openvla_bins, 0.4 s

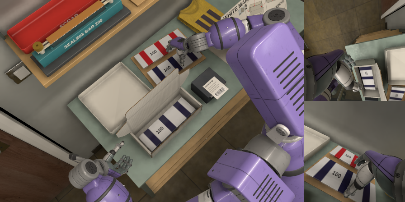R 113 -214 1290, -2 46 89, -59 -72 36, 91, tips 15 -6 125, 21 100 125, 4 100 126, -12 100 122. L -107 190 1007, 51 -56 65, -9 -79 -60, 61, tips 15 -9 125, 21 -85 125, 4 -85 125, -12 -86 122. Base. Camera 1199, -8 -40 -92

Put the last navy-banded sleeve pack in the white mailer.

129 131 136 128 129 130 255 128 123 127 128 133 127 128 133 128 128 133 128 128 128 128 128 128 128 162 128 128 128 128 128 128 128 128 128 128 128 128 128 128 128
